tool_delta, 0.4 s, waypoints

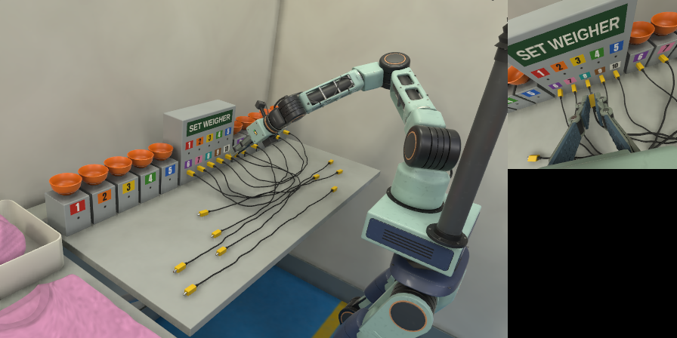R 5 562 1332, -54 72 44, 64 0 77, 13. Camera 1518, 5 42 90, 99 -11 0

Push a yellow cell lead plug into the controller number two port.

R538445537506501494487
